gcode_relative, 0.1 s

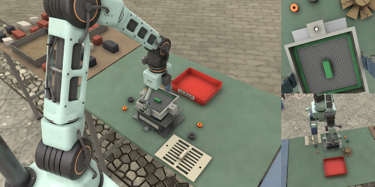R 465 51 96, 3 3 -100, 100 2 3, 123. Base. Camera -88 -404 812, 52 52 -68, 67 -74 -6

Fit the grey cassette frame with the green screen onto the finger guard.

G91 G1 X0.6 Y1.4 Z-0.9 A-0.1 B-0.1 C0.0 S115.0
